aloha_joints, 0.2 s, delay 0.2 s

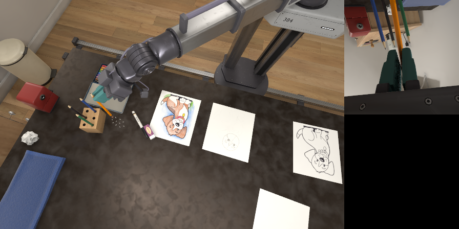R joints 41 177 177 -13 -34 -158, 719 -614 223, 55 -64 -54, 79 60 9, 7. Torso joints 601. Camera 881 -337 710, -33 -9 -94, -28 96 1
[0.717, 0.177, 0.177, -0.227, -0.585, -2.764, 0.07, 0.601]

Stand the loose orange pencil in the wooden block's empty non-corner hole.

[0.741, 0.204, 0.204, -0.212, -0.555, -2.894, 0.06, 0.601]
